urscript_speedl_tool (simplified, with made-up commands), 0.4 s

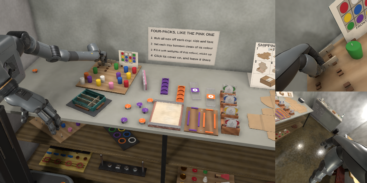R -324 566 635, 0 100 0, 98 0 -19, 96, tips 17 -13 122, 29 106 123, 6 107 125, -18 107 121. L -292 1043 1855, 3 99 10, -31 11 -94, 0, tips 17 -40 123, 24 -53 125, 6 -53 124, -13 -41 63. Base. Camera 1883, -2 58 81, 100 3 0

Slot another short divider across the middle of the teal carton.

right: speedl(in_tool([0.000, 0.000, 0.000, 0.00, 0.00, 0.00]), a=5)
right: rq_move(0)
right: set_thumb([0.000, 0.000, 0.000])
right: set_index([0.000, 0.000, 0.000])
right: set_middle([0.000, 0.000, 0.000])
right: set_ring([0.000, 0.000, 0.000])
left: speedl(in_tool([0.004, 0.004, -0.093, 0.00, 0.01, 0.04]), a=5)
left: rq_move(255)
left: set_thumb([0.000, 0.000, 0.000])
left: set_index([0.000, 0.000, 0.000])
left: set_middle([0.000, 0.000, 0.000])
left: set_ring([0.000, 0.000, -0.003])
set_base([0.000, 0.000, 0.000])
